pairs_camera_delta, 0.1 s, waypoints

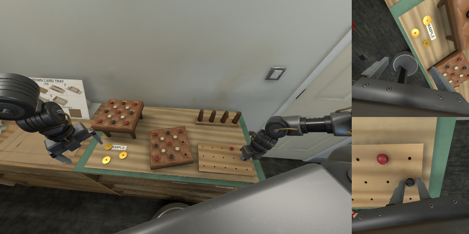R 407 239 714, 0 66 75, 99 -9 8, 32. L -367 137 493, 0 66 75, 71 -53 46, 110. Base. Head -16 49. Camera 744, 0 -66 -75

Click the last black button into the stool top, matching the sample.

R: position x=+0 y=+0 z=-1 rotation rx=-0.2 ry=+0.2 rz=-0.2 grip=-32 | L: position x=+0 y=+0 z=-1 rotation rx=+0.1 ry=+0.4 rz=+0.4 | base forward=+1 left=+0 turn_left=+0.0 | head pan=+1.0 tilt=-0.1
